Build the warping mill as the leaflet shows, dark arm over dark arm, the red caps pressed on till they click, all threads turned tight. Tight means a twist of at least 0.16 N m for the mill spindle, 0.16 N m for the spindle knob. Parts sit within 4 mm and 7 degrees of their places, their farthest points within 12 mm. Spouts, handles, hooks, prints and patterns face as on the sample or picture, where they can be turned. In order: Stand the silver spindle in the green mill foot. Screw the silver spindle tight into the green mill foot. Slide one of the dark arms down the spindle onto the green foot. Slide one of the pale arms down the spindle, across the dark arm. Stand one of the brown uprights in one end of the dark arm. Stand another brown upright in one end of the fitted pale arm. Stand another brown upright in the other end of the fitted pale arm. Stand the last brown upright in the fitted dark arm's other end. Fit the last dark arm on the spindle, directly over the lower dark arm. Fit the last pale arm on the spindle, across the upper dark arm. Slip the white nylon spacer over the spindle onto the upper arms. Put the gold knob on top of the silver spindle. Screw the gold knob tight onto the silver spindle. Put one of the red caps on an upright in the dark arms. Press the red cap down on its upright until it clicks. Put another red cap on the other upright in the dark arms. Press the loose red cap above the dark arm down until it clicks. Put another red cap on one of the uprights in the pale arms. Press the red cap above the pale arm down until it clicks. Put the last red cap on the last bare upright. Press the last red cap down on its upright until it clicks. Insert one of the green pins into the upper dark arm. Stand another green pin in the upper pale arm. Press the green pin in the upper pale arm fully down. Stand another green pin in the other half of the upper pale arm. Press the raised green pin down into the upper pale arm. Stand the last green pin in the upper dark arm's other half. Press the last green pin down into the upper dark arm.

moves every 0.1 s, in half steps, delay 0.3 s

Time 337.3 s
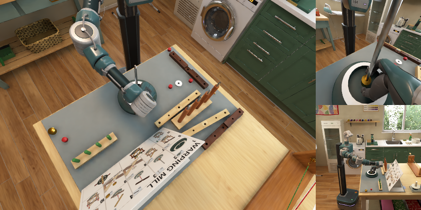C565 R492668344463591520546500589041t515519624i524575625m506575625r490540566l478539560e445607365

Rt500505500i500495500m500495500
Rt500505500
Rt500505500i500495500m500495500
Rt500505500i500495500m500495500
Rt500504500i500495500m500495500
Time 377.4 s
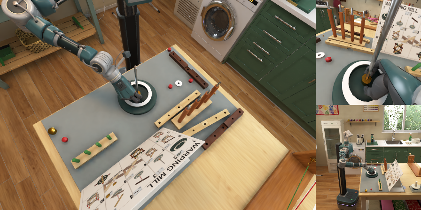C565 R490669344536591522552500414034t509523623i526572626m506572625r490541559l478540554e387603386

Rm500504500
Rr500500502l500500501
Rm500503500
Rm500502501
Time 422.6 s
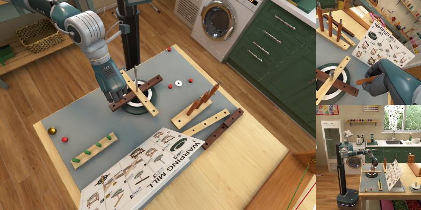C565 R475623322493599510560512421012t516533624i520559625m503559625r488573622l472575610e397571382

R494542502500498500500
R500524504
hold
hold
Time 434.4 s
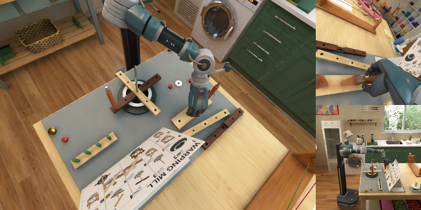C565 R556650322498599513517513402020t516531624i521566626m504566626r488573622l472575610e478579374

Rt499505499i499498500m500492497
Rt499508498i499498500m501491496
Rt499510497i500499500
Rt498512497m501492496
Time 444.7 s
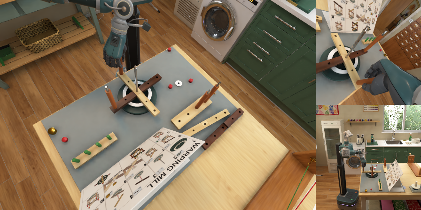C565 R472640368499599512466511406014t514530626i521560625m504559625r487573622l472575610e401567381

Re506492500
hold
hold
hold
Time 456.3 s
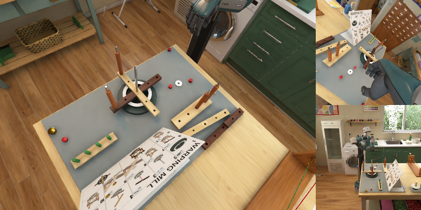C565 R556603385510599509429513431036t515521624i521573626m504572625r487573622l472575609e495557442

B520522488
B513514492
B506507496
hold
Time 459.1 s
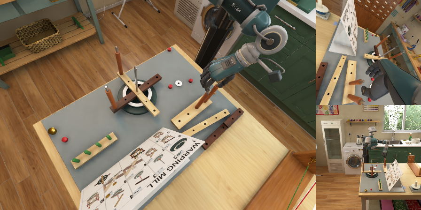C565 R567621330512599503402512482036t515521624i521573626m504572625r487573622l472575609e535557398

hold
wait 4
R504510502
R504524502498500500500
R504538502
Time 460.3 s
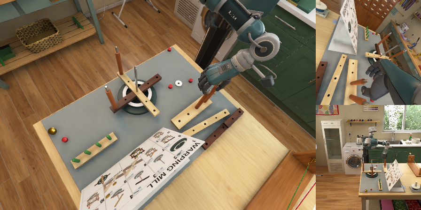C565 R567628330512599502402512483036t515521624i521573626m504572625r487573622l472575609e534560396

R504558504e502526488
R502544504e500522490
R502528502e500514494
R502518502
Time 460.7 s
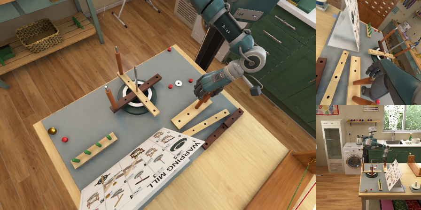C565 R567641330512599502402512483036t515521624i521573626m504572625r487573622l472575609e535565393

R502514502
hold
hold
R504498502
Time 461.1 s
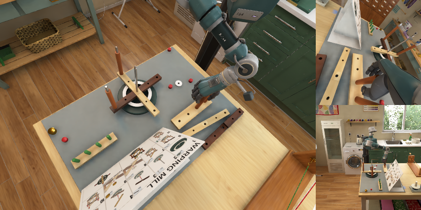C565 R567649330512599502402512483036t515521624i521573626m504572625r487573622l472575609e535569392

hold
R502500502t500506501i500493500m500492501
Rt501513501i500494501m500493502
Ri500493501m500493501
Ri500492499m500493499
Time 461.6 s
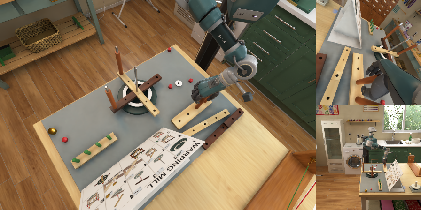C565 R568650330512599502402512483036t515521624i521573626m504572625r487573622l472575609e535569392

Ri500493499
Rt500502499i500495499m500495499
Rm500493498
Rt499504497i500497499m500491497
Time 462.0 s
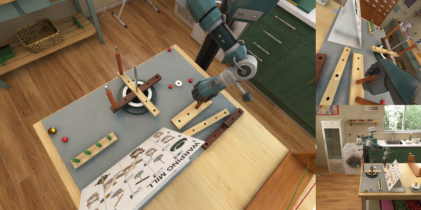C565 R567650330512599502402512483015t516533625i521562626m504563626r487573622l472575609e535569392

Rt499505497m500491496
Rt499509497i500499500m501491496
Rt499513496m501493496
Rt499515497i499501501m502494497
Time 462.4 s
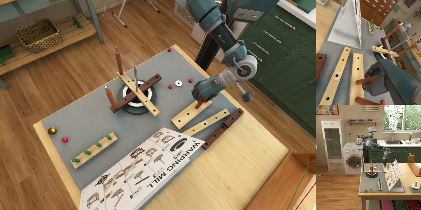C565 R567650330512599502402512483013t517531624i521559625m503559626r487573622l472575609e535569392

hold
R504496502
R502482502i500498499m499498500
R502464502i501499499m498497499
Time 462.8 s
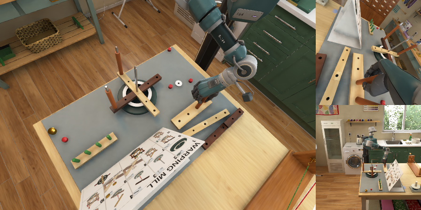C565 R567650330512599502402512483012t517534624i521560626m505560625r487573622l472575609e535569392

R502450502i502499499m498494498
R496442502i501498499m499491497
R482436499i500495498m501489496e491474520
R464436493i499494498m502488495e485476525
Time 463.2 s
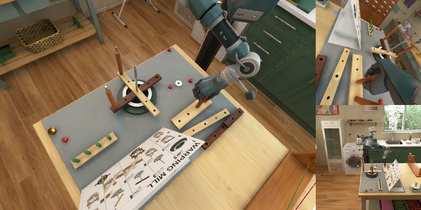C565 R568645330512599502402512483012t517536624i521562626m503563626r487573622l472575609e534568392

R438450488e475488527
R415468483e467502527
R401482482i498500501m503498499e465510527
R397488480m503497498e469512525
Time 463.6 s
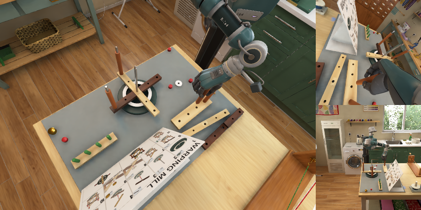C565 R562632328512599502402512483010t518535624i522560625m502561626r487573622l472575609e532562397

R397488480i497499500m503495497e473512523
R397488480i498496499m501491496e479514517
R401488482i499494498m500488495e478524511
R407492484i501492497m499488495e480532505
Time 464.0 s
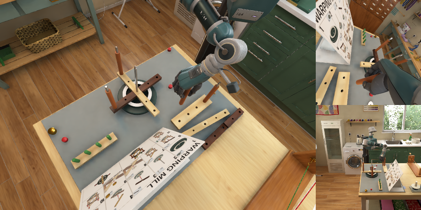C565 R539628324513599502402513483012t517535624i520562626m505563626r487573622l472575609e525563403

R427504487
R454520492
R480530497
R494532502
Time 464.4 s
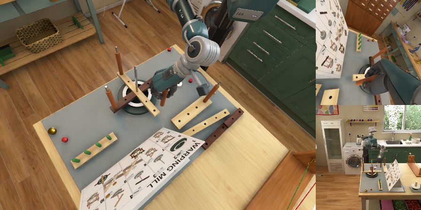C565 R518627319512599502402513483011t517534625i520560625m504561625r487573622l472575609e521568405

R500520502498500502500
hold
hold
hold
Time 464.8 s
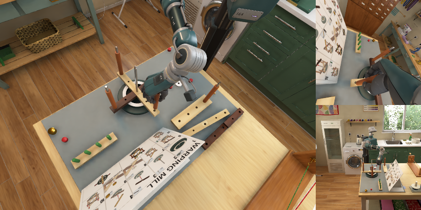C565 R513633318512599502402512483011t517534625i520559625m504561625r487573622l472575609e519572405

R504500502498500500500
R504502502
R502506504496500500500
R502508504
hold
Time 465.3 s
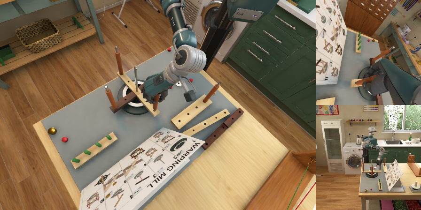C565 R513634318512599501402512483011t517534625i520559625m504561625r487573622l472575609e519572405

R502500502
hold
hold
R504498502
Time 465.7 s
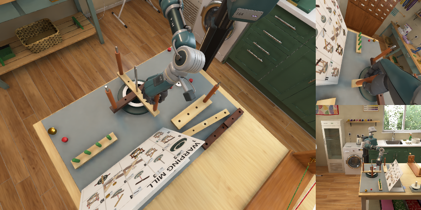C565 R513635318512599499402511483011t517534625i520559625m504561625r487573622l472575609e518573406

R504500500
R502504500500500502500
R502506502
R502508504
R502512504
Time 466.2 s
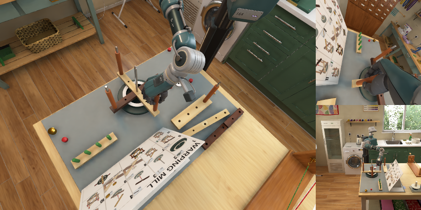C565 R513636318511599499402511483011t517534625i520559625m504561625r487573622l472575609e518573406

R502518502
R502518502
R502514502
hold
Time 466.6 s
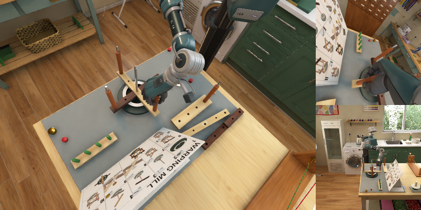C565 R513638318511599499402510483011t517534625i520559625m504560625r487573622l472575609e518574405

hold
hold
R504516504
R504524504
R502528504
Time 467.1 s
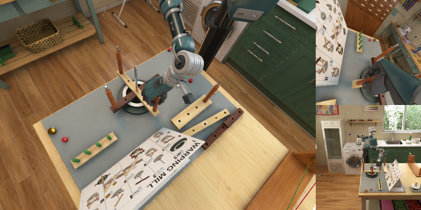C565 R513639318511599499402510483010t517533625i520558625m504560624r487573622l472575609e518575405

R502526502
R502520502
hold
R500504502i501505502m500500502e502498500
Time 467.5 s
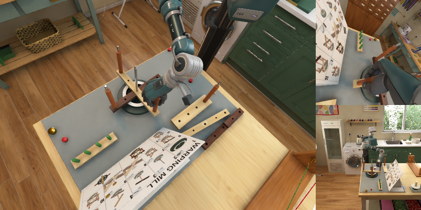C565 R513641318511599499402510482010t517533625i520557624m504560624r487573622l472575609e518576405

R498496502i502507502e502496500
R496490500i503509503m501499502e502496500
R496486500i501502500m501496500
R500488502i499497499m501493498
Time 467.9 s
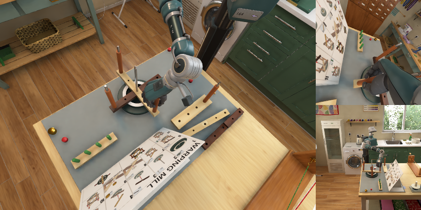C565 R513642318511599499402511482011t517534625i521559625m504561626r487573622l472575609e519576404

R502494504m501491495
hold
hold
R500496502500500498500
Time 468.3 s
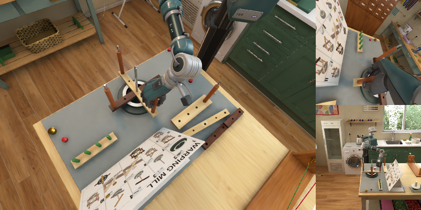C565 R512640317511599499402511483012t518535624i522562626m504563628r487573622l472575609e519575405

R498496500502500496500
R496498500502500494500
R496500500502500494500
R498498502
hold
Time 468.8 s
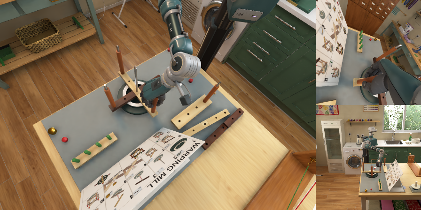C565 R512640317513599500402513483011t518535624i521561626m505562626r487573622l472575609e519575405

hold
Rt499505498m500495498
Rt500499500m500499500
Ri500501500m500501500r500501500l500501500
Rt500499500i500502500m500502500r500502500l500502500
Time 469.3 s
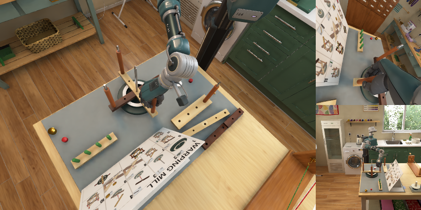C565 R511640317516599500403516483012t519534624i521561626m505563627r487573622l472575609e519576405

Rt499499500i500503500m500503500r500503500l500503500
Rt499498500i500504500m500503500r500504500l500504500
Rt498491500i500508500m500507499r500508500l501506500
Rt498489500i500509500m500507499r500508500l501506500
Rt498491500m499505499r500504500l500504500
Rr500499499
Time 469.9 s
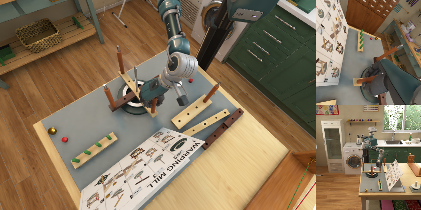C565 R511640317516599501403516483017t518532625i521564626m505566627r487576622l472578609e519575404

Rt499498500r500497499l500499500
R502494504t499499500r500496500l500497500
R502492504r500496500l500496500
R500494504498500500500r500495500l500495500
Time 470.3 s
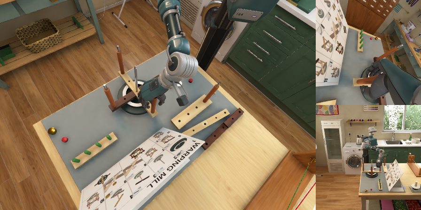C565 R511640317516599501403516483035t516522625i521572626m504572626r487583622l473584609e519575404

R500500506498500502500r500495500l500496500
R500500506498500502500r500495500l500496500
Rr500497500l500497500
R502498502
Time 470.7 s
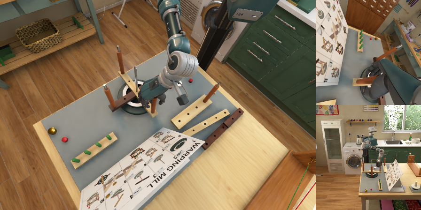C565 R511639317516599500403515483036t516521625i521573626m504572626r487577621l473580609e518575405

hold
Rt501509500i500493500m500494500
Rt501513500i500494501m500493501
Ri500494501m500492501
Ri500492500m500492500
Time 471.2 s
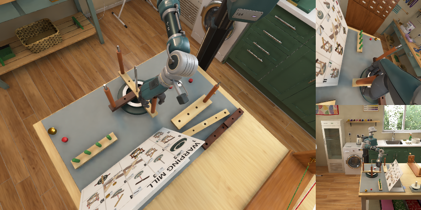C565 R511639317515599499403515483036t515521625i521572626m504572626r487573621l473575609e518575405

Rt500505499m500494499
Rt500506499
Rt500508497i499496498m500496498
Rt499508497i499494497m500494497
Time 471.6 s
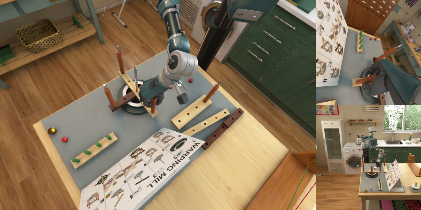C565 R511639317515599499403515483016t517532625i521563626m504562626r487573621l473575609e518575405

Ri499493497m500493496
Rt499509496i499492497m501492496
Rt499512496i499491498m501491497
Rt499514496
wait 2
R504498500502500502500
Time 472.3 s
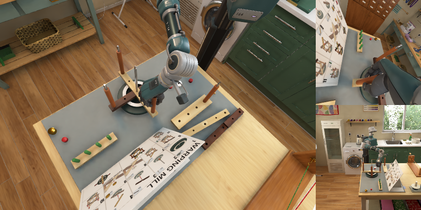C565 R511640317515599499403515483012t515532624i520559625m504559625r487573621l473575609e518575406

R506498500502500504500
R510498500502500506500
R510498500502498506500
R506498500502498504500
hold
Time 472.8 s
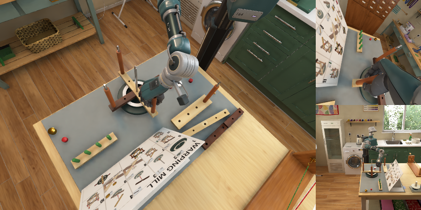C565 R511640317514599500402513483012t515532624i520559625m504559625r487573621l473575609e519575405

hold
hold
hold
hold
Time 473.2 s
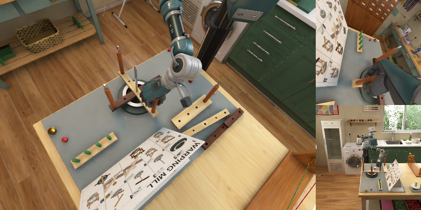C565 R512640317511599502402511482012t515532624i520559625m504559625r487573621l473575609e520575403

R504498504498500502500
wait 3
Rt499501500i501500500m500501500
Rt501500500i500500501m500499500
Rt500499500i500501500m500501500r500501500l500501500
Rt500499500i499501500m500501500r500502500l500502500
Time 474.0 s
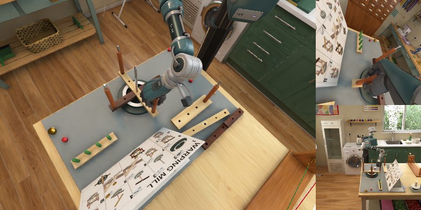C565 R512640317510599501402510482014t515531625i521560626m504560626r487573621l473575609e520575404

Rt500498499i500502499m500502499r500503500l500503500
Rt500498500i500503500m500503500r500504500l500504500
Rt500492500i500510500m500509500r500508500l500508500
Rt500492500i500510500m500510500r500508500l500506500
Rt500494500r500504500l500504500
Rr500499500l500499500
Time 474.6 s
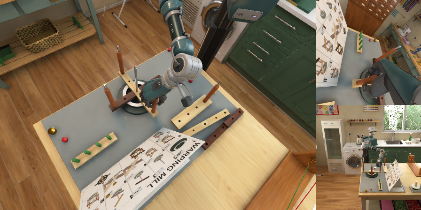C565 R512640317510599501402510482020t515528624i520563626m504563625r487577621l472579609e520575404

Rr500497500l500498500
R502494504r500496500l500496500
R502490504r500496500l500496500
R500492504500500496500r500496500l500496500
R500496504500500494500r500496500l500496500
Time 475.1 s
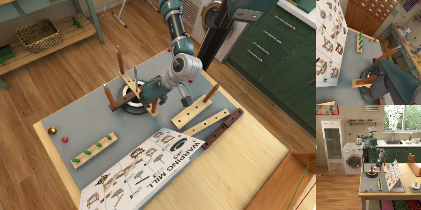C565 R512640317510599501402510482036t515521625i520572626m504572625r487581622l472583609e520575404

R500502502500500496500r500496500l500496500
R502504502500500498500r500497500
hold
hold
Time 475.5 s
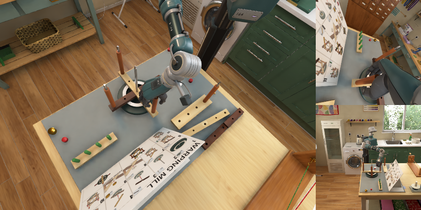C565 R511638317512599501402512482036t515521625i520572626m504572625r487576622l472578609e519575404

Ri501500500
hold
Rt501508500i500493500m500493500
Rt501513500i500494501m500493501
Ri500494501m500493501
Ri500492500m500492500
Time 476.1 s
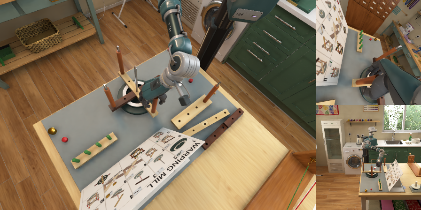C565 R511639317513599501403513482036t515521625i521572626m504572625r487573622l472575609e519575404

Rt500505499i500493499m500494499
Rt500506499
Rt500508498i500493497m500498499
Rt500510497i499492497m501497499
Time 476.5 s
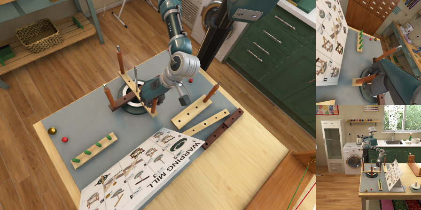C565 R511639317513599501403513482017t516532625i521564627m504563626r487573622l472575609e519575404

Rt500511496i499490496m501496498
Ri499489496m501495498
Rt500512496i499488496m500494498
Rt500514495i499490497
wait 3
R504498502500500502500
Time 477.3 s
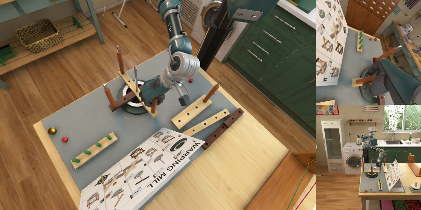C565 R511639317513599501403513482012t515532624i521560625m504559625r487573622l472575609e519575404

hold
R506498504500500502500
R506496504500500502500
hold
hold
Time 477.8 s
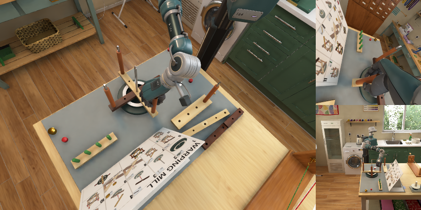C565 R511639317512599501402512482012t515533624i521560625m504559625r487573622l472575609e519575404

R502498502
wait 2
R504498502500500502500
hold
R504498502500500502500
hold
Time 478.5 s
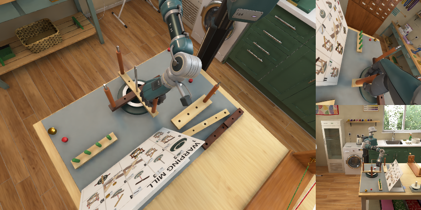C565 R512639317511599502402512482012t515533624i521560625m504560625r487573622l472575609e519575404

hold
Rt499501500i500499500m500500499
Rt499500500i500499500m500499500
Rt500499500i500501500m500501500r500501500l500501500
Rt500499500i500501500m500501500r500502500l500502500
Rt500499500i500502500m500502500r500503500l500503500
Rt500498500i500503500m500503500r500504500l500504500
